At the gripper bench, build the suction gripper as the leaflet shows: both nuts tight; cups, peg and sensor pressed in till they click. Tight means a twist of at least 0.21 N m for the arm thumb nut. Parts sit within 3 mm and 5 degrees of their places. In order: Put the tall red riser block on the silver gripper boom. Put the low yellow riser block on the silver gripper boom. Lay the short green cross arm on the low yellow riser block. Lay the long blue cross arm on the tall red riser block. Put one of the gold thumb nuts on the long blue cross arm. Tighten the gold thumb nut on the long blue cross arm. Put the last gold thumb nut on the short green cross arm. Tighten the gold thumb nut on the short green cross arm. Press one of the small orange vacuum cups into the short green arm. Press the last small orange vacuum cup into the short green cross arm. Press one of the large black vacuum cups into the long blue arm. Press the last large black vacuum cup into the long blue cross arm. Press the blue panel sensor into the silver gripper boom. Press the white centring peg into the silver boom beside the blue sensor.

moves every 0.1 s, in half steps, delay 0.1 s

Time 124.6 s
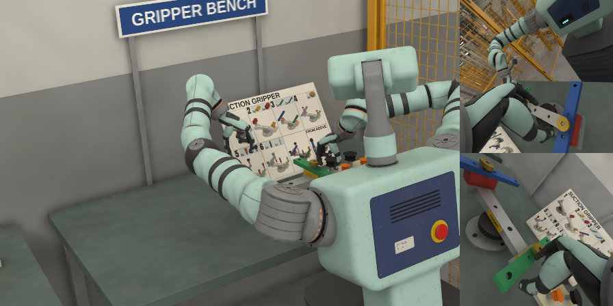C521 R561678678500600500431500572028t513510604i511564605m505537562e648621651 L497653655500600500400500504031t513491604i513430605m506463562e476632591

R472500520i501504501
R491500533i500508501
R510500539i499513501
R530500535i498515500
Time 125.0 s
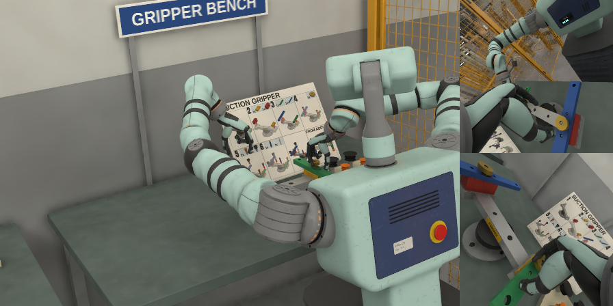C521 R555678681500600499430501571024t513510604i516557605m505537562e645622653 L496653655500600500400500504031t513491604i513430605m506463562e476632591

R545500531i495518500
R551500520i492519499
R549502510i488516499
R533502499i484510498
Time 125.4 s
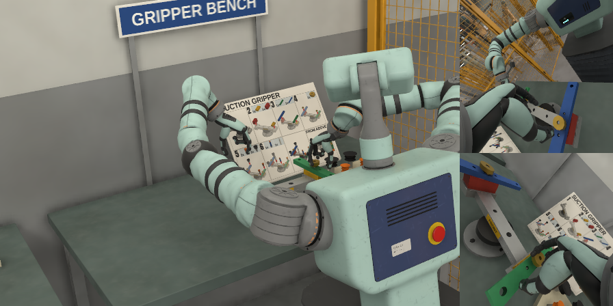C521 R559678680500600499428501569030t513510604i524569606m505537562e649622651 L495653654501600500400501503031t513491604i513430605m506463562e476632591

R512502491i481503498
R492500491i480498498
R477500499i481493499
R476500513i486492499
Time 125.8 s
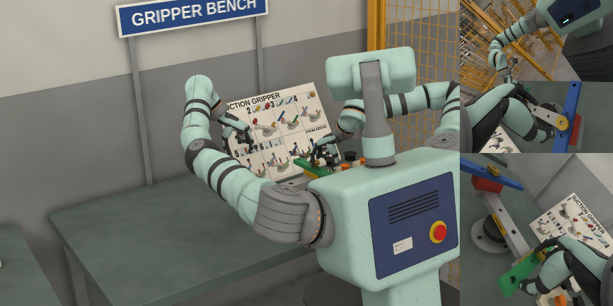C521 R560678677500600500428500570035t513510604i518579605m505537562e650622650 L497653655500600500400500504031t513491604i513430605m506463562e476632591

R484500528i491495499
R500500539i494499499
R515500542
R535502540i492508500
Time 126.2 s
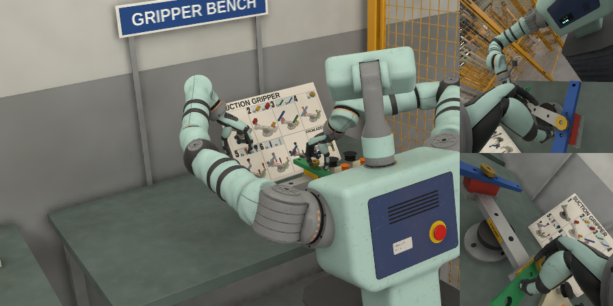C521 R555678680500600499429501570027t513510604i512562605m505537562e645622653 L496653655500600500400500504031t513491604i513430605m506463562e476632591

R553502530i492506499
R549500500i495496499
R531496475i496493499
R507494464i501496500
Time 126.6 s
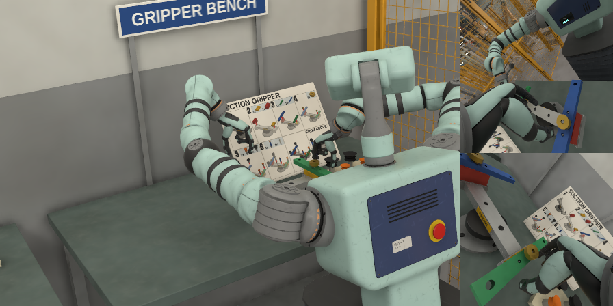C521 R562679685500600499430500572032t513510604i510573605m505537562e650622651 L498653656500600499400500504031t513491604i513430605m506463562e476632591

R486496462i502497500
R471498471
R462498486i502501500
R459498501
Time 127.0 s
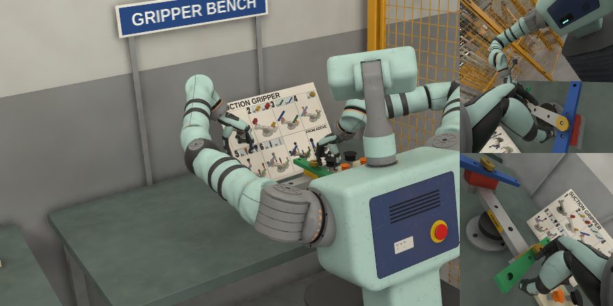C521 R562679678500600500431500572028t513510604i511566605m505537562e650622650 L497653655500600500400500504031t513491604i513430605m506463562e476632591

R463498518i501505501
R479500543i501507501
R494498559e480502510
R501498541i499506500
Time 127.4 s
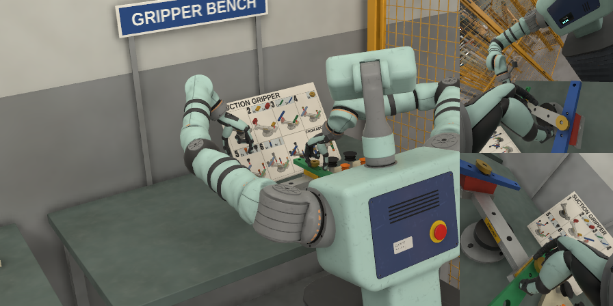C521 R554679682501600499431501572029t513510604i514566606m505537562e643623653 L497653655500600500400500504031t513491604i513430605m506463562e476632591

R500496510i499501499
Ri499498499
Ri499498500
hold
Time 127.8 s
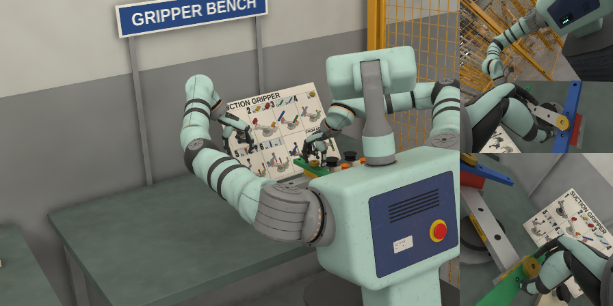C521 R554679687500600499431501572030t513510604i513570605m505537562e642622654 L497653656500600500400500504031t513491604i513430605m506463562e475632590

Ri500499500
hold
hold
R505496493
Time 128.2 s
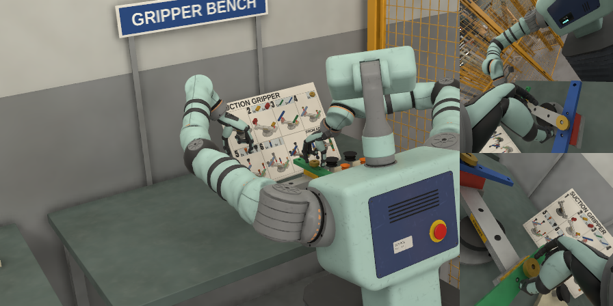C521 R554679687500600500431501572030t513510604i513568605m505537562e642622654 L497653656500600500400500504031t513491604i513430605m506463562e476632591

R510494492
R527496490
R543498489
R541498483
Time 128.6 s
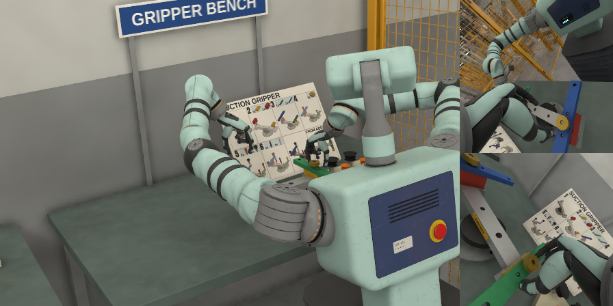C521 R557679686500600500431500572030t513510604i513570605m505537562e645622653 L497653656500600500400500504031t513491604i513430605m506463562e476632590

R529496473
R509496463i501493500
R489496459i501492501
R470496465
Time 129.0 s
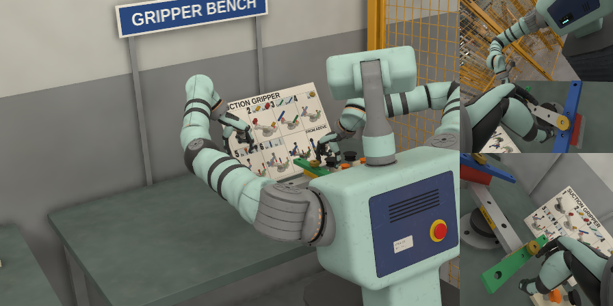C521 R564679681500600500431500573030t513510604i511569605m505537562e652621650 L498653656500600500400500504031t513491604i513430605m506463562e475632591

R459496482i502499501
R462498502
R472500520i501505500
R491500533i501508500
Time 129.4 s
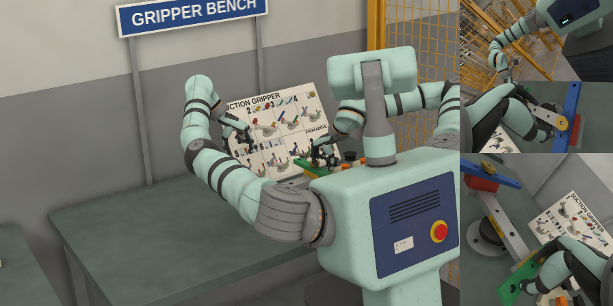C521 R557679678500600500431500572026t513510604i513561605m505537562e647622652 L497653655500600500400500504031t513491604i513430605m506463562e476632591

R510500537i499511500
R527498533i497513500
R545498527i495512500
R546500503i495500500
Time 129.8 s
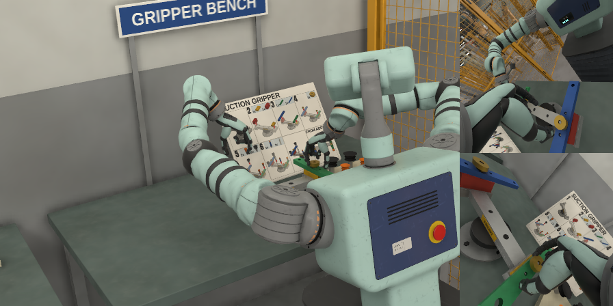C521 R557679684500600500430501571034t513510604i516576605m505537562e648622652 L496653655500600500400500503031t513491604i513430605m506463562e476632591

R534498476i497495500
R510494463i498493500
R487494460i500492500
R469496470i502494501
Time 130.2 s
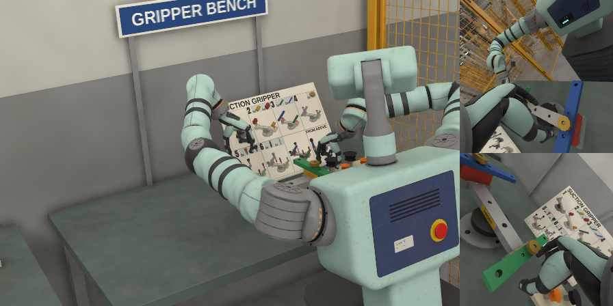C521 R564679682500600500431500572033t513510604i510574605m505537562e652622650 L498653656500600500400500504031t513491604i513430605m506463562e476632591

R457498483i502498501
R462500502i501502501
R472500522i501505500
R491500533i500508500
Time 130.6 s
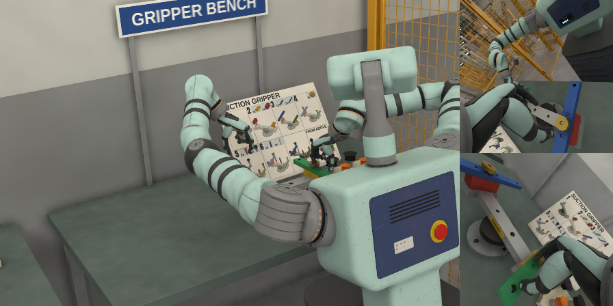C521 R557679678500600500431500572026t513510604i513562605m505537562e647622652 L497653655500600500400500504031t513491604i513430605m506463562e476632591

R510500539i499512500
R528500535i497513500
R544500525i494510500
R545500501i495499500
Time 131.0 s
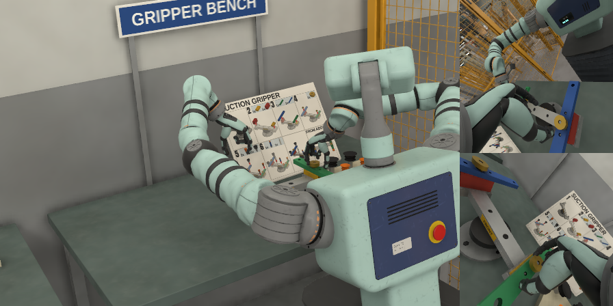C521 R556679684500600500430501571033t513510604i516575605m505537562e646623652 L496653655500600500400500503031t513491604i513430605m506463562e476632590

R534498478i497494500
R516494472i499494500
R502494473i500494500
R499496467i501495500
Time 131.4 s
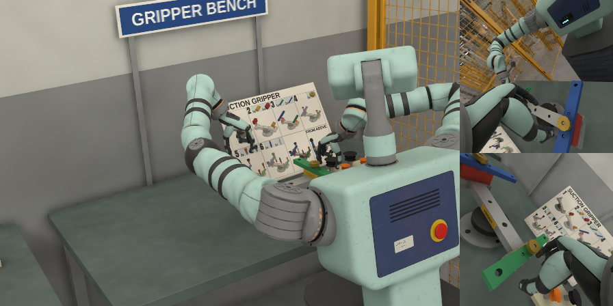C521 R565679682500600500431500572032t513510604i510573605m505537562e652622650 L498653656500600500400500504031t513491604i513430605m506463562e476632591

R496498464i502497500
R473498471
R450496484e450494523
R445496510e442496525
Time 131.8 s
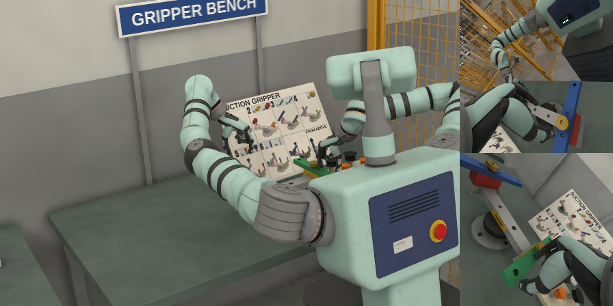C521 R562679676500600500431500572030t513510604i512568605m505537562e651622650 L497653656500600500400500504031t513491604i513430605m506463562e476632591

R453496537e450508523
R481498553
R506498558
R509496535
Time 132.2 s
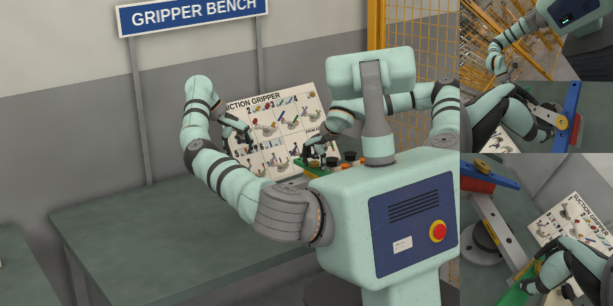C521 R553679682501600499431501572030t513510604i513568605m505537562e642622654 L497653656500600500400500504031t513491604i513430605m506463562e476632591

hold
hold
hold
hold
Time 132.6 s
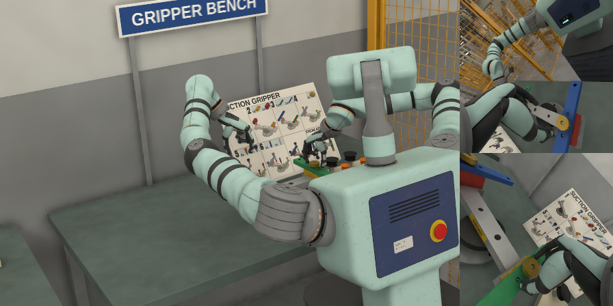C521 R554679687500600499431501572030t513510604i513568605m505537562e642623654 L497653656500600500400500504031t513491604i513430605m506463562e475632590

hold
R500496498500502500500t500503500i500497500
R500496498500504500500t500508500i500491500
R499496496500506500500t500512500i500488500
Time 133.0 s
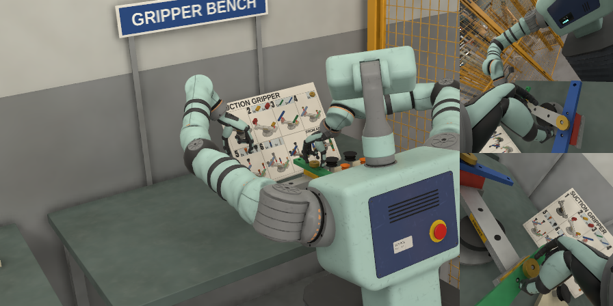C521 R554679687500600499431501573029t513511604i513568605m505537562e642623654 L497653656500600500400500504031t513491604i513430605m506463562e476632591

Rt500511500i500489500
R500498498500502500500t500510500i501489500
R500498498t500503499i501495499
Rt501515496i502485495m500500498
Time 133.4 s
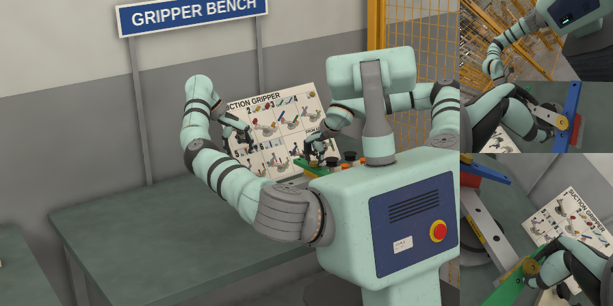C521 R554679687500600499433501575015t513520605i512558606m505537562e641623654 L497653656500600500400500504031t513491604i513430605m506463562e476632591

Rt503526490i504475489m500500497
Rt503529489i505472488
Rt503531488i505471487m500500497
Rt503530488
Rm500500497
hold
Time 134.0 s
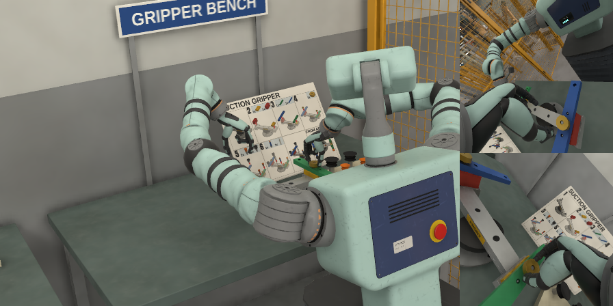C521 R554679687500600499433501575013t513521604i513556605m506537557e641623654 L497653656500600500400500504031t513491604i513430605m506463562e476632591

hold
R499498496500526500500m500500498
R499498496500552498500
R499496496500560498500
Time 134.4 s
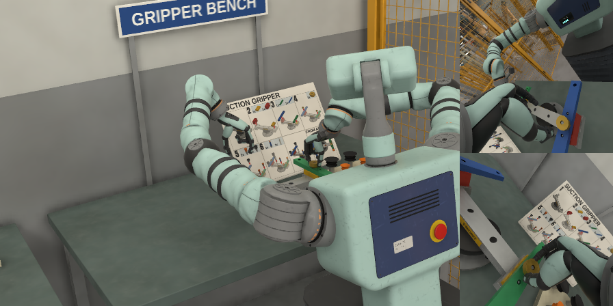C521 R554679687500600499444501583013t511521604i514557605m506537555e640622654 L497653656500600500400500504031t513491604i513430605m506463562e476632590

R500496498502560500500t506530488m500501498
R500498498502560500500
R502498498500560498500
R502496498500560498500t509530488
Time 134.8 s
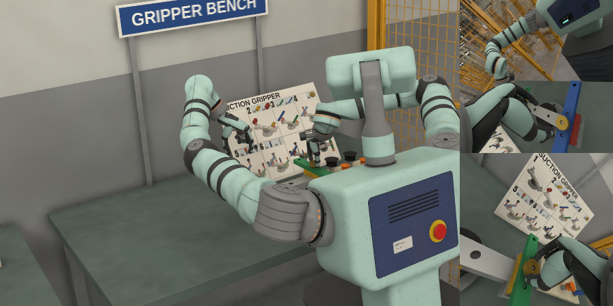C521 R554679687500600499487501599013t509521604i515556605m506538553e632620656 L497653655500600500400500504031t513491604i513430605m506463562e476632591

R499496496502560498500
R499498496502560498500
R502496498500562498500
R502496498500562500500t512530488
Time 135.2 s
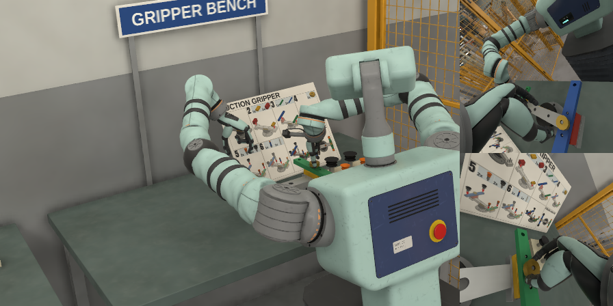C521 R554679687500600499539501592013t507521604i515556605m506538553e617617656 L497653656500600500400500504031t513491604i513430605m506463562e476632590

R501496496500560500500
R501496496500560498500t515530488
R501496496500558498500
R501496496500544500500
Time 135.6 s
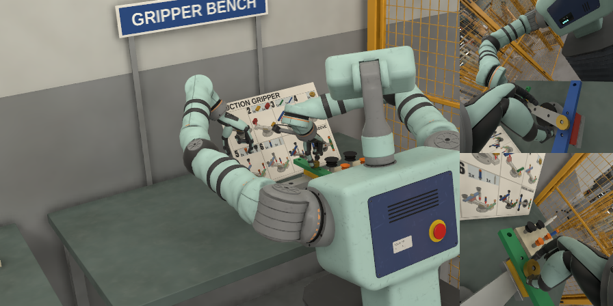C521 R553679688500600499572501570012t505522604i516556605m506538553e609617655 L497653656500600500400500504031t513491604i513430605m506463562e475632590

R501496494500528500500t518530487
R501496494500522500500
R501496494500522500500t521530487i502471486
R501496494500522498500
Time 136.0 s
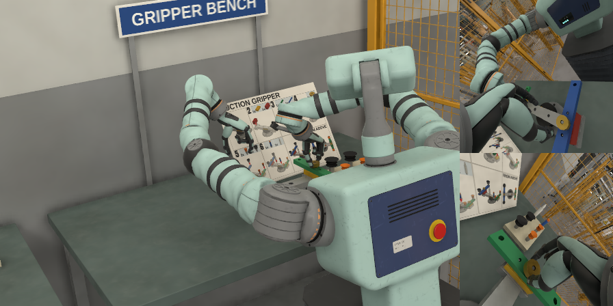C521 R554679688500600499585501553012t504522603i517556605m506538553e603617654 L497653656500600500400500504031t513491604i513430605m506463562e475632590

R501496494500520500500
R501496494498514500500t522531486i503471487
hold
hold
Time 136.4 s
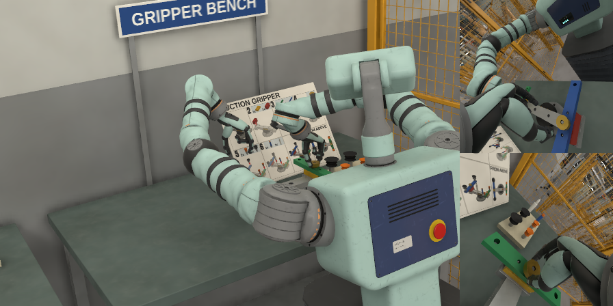C521 R554679688500600499590500543013t505522604i515556605m506538553e601617654 L497653656500600500400500504031t513491604i513430605m506463562e475632590

R499496496500502500500t513524492i502476490
R499496496500500500500t507508499i500492498
Rt500499500i500501500
Rt501499500i500501500
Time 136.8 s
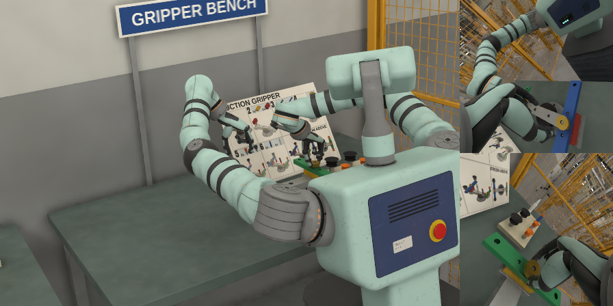C521 R554679688500600499590500544014t504521604i515557605m506538553e601617654 L497653656500600500400500504031t513491604i513430605m506463562e475632590

Rt501498500i500501500
R502494498t501498500i500501500
R506472499t502493500i499505500m500500501
R515452501503498503500t505489501i498512500m500499505
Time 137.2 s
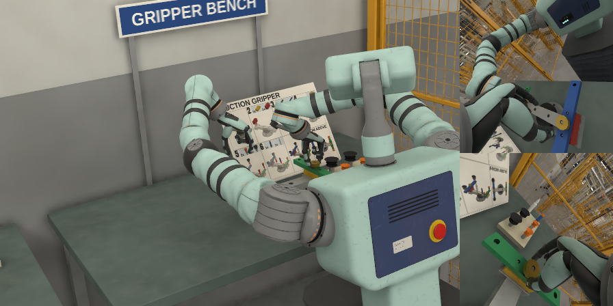C521 R554678688500600499590500543018t504518603i515560606m506538553e601617654 L497653656500600500400500504031t513491604i513430605m506463562e475632590

R547464510510490510500t506491501m500498506
R584486519517484515500t506495501i499505500m500499506e614504515
R602502525518482517500t504499500m500500505
R606512526520482518500i499499500
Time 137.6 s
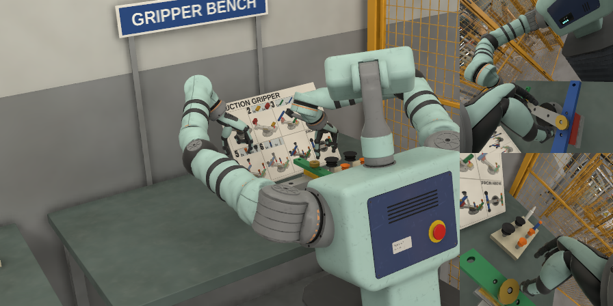C521 R566673691491599508586503551032t511509605i514570606m506536559e616614655 L497653655500600500400500504031t513491604i513430605m506463562e475632590

R602514525520482518500
R601512523520482518500
R601512523520482518500
R601512523520482518500
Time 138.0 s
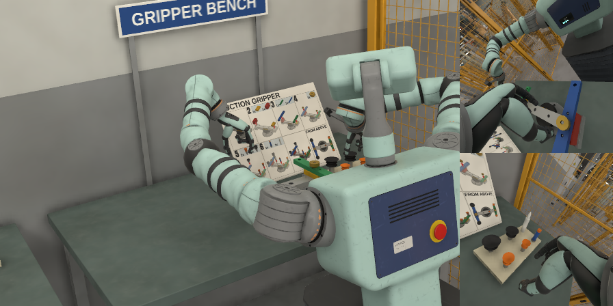C521 R591677700473594522575507565031t512509604i513570606m506536562e654620648 L497653656500600500400500504031t513491604i513430605m506463562e475632591

R602514525522482518500
R602514525522482518500
R600512526520480518500
R600512526520480518500
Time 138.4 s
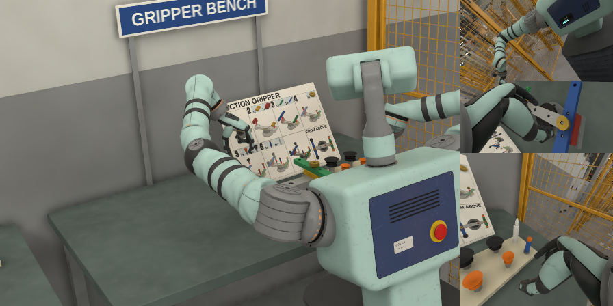C521 R611680706458586530566505575031t512509604i513570606m506536562e671622636 L497653656500600500400500504031t513491604i513430605m506463562e476632591

R597512524522482518500
R591512524520484518500
R574510519515488515500
R552506513510492510500
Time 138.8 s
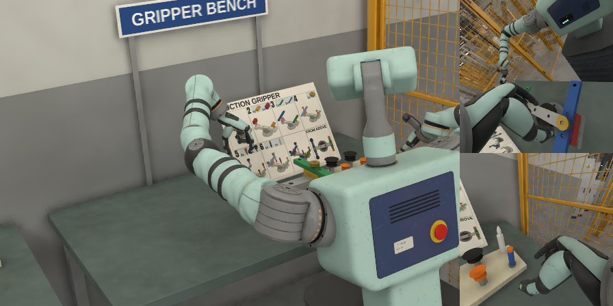C521 R631683712443574536555502584031t512509604i513570606m506536562e682621622 L497653655500600500400500504031t513491604i513430605m506463562e476632591

R528502506505494505500
R508498500502498502500
hold
hold
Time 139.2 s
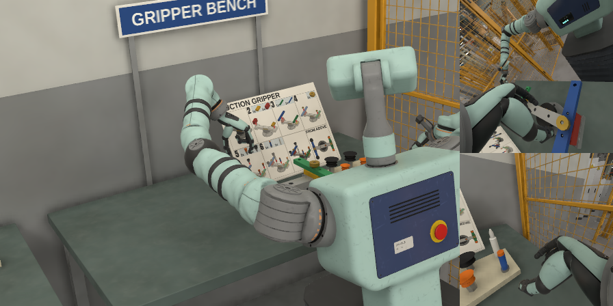C521 R636684714439571536552501586031t512509604i513570606m506536562e683620619 L497653656500600500400500504031t513491604i513430605m506463562e476632591

hold
B500501500
B500508500
R499496496 B500522501
B500536501
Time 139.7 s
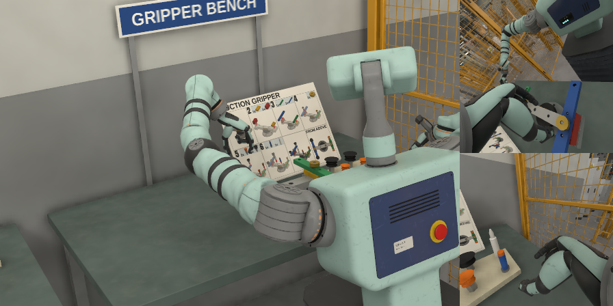C521 R636684713439571536552501586031t512509604i513570606m506536562e682620619 L497653655500600500400500504031t513491604i513430605m506463562e474632590

B500547501
B499553501
B499554501
B500550501
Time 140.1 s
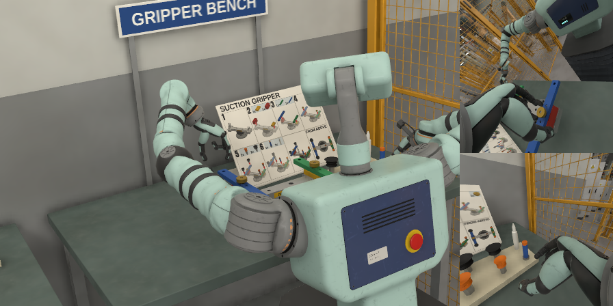C521 R616683703439571536551500586031t512509604i513570606m506536562e665620609 L477653645500600500400500503031t513491604i513430605m506463562e456632580

B500540501
B500527501
B500512501
hold
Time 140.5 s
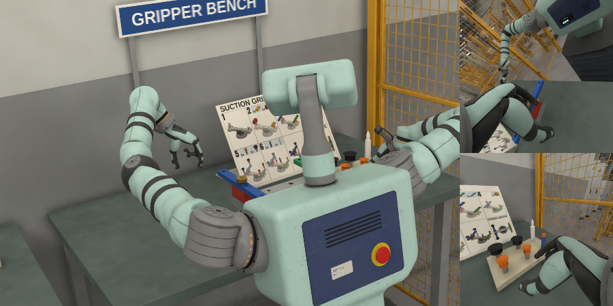C521 R600683694440571536551500586031t512509604i513570606m506536562e648620601 L461653635501600500400501503031t513491604i513430605m506463562e442632571

hold
hold
hold
hold
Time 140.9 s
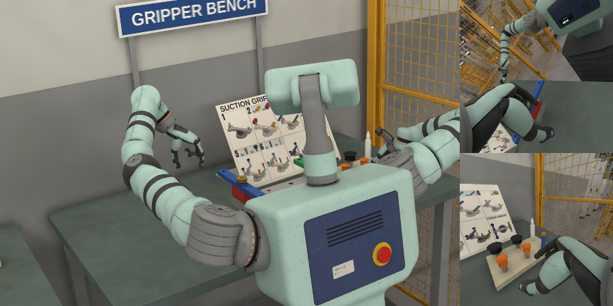C521 R601684695439571536551501586031t512509604i513570606m506536562e648620601 L463653636500600500400500503031t513491604i513430605m506463562e441632571

hold
hold
hold
Ri500501500m500500501
